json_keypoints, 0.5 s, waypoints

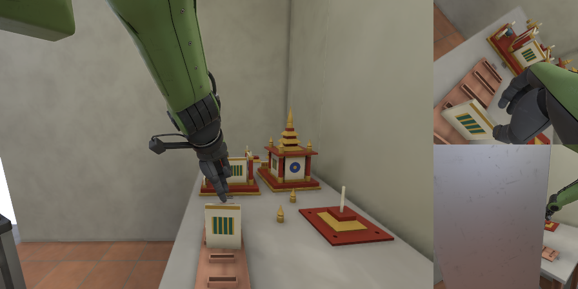R 230 -368 158, 13 -29 -95, 87 49 -3, 25, tips 15 27 125, 24 67 125, 6 67 126, -10 40 66. Base. Camera -149 -566 354, 86 47 -19, 48 -88 -3
{"arm": {"points": [214.0, -333.5, 271.8, 209.8, -379.1, 158.6, 249.5, -356.9, 157.3], "thumb": [15.1, 26.6, 124.7], "index": [23.6, 67.2, 124.9], "middle": [6.1, 67.0, 125.6], "ring": [-9.8, 39.8, 66.3]}, "base": [0.0, 0.0, 0.000]}

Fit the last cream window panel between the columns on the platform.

{"arm": {"points": [213.2, -328.9, 231.4, 207.1, -375.2, 118.5, 249.2, -357.7, 118.3], "thumb": [15.2, 26.7, 124.7], "index": [23.6, 67.2, 124.8], "middle": [6.1, 66.9, 125.6], "ring": [-9.8, 39.9, 66.3]}}
